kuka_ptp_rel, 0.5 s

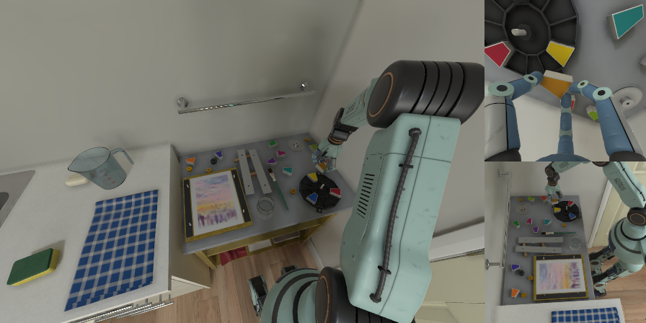R joints 33 34 96 7 42 -38, 432 -293 82, 2 -1 -100, 100 0 2, 35, tips 0 -47 147, 12 9 147, -12 9 147. Torso joints 275. Base. Camera 46 191 700, 61 -16 -78, -25 -97 0

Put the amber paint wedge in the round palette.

PTP_REL {A1 1.37, A2 -0.50, A3 4.89, A4 1.04, A5 -4.61, A6 23.85}
GRIP(20.1)
